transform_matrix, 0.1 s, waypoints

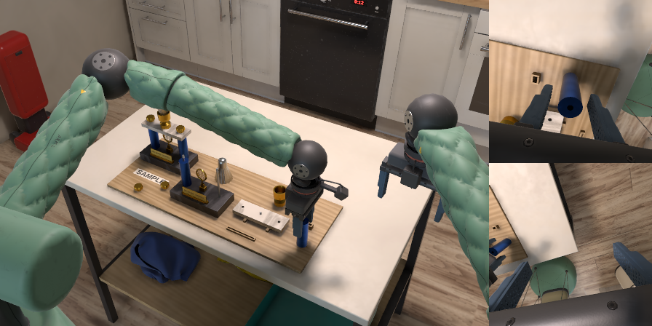R 719 -367 273, 0 0 -100, 0 -100 0, 110. L 700 -133 81, 0 0 -100, -100 -8 0, 48. Camera -62 -562 1013, 60 48 -64, 60 -80 -3
right matrix: 1.000 0.000 -0.002 0.719 0.000 -1.000 0.000 -0.367 -0.002 0.000 -1.000 0.273; gripper: 0.110
left matrix: 0.079 -0.997 -0.002 0.700 -0.997 -0.079 0.003 -0.133 -0.003 0.002 -1.000 0.081; gripper: 0.048

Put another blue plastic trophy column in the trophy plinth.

right matrix: 1.000 0.000 -0.002 0.719 0.000 -1.000 -0.001 -0.366 -0.002 0.001 -1.000 0.273
left matrix: 0.079 -0.997 -0.002 0.700 -0.997 -0.079 0.003 -0.133 -0.003 0.001 -1.000 0.081; gripper: 0.008
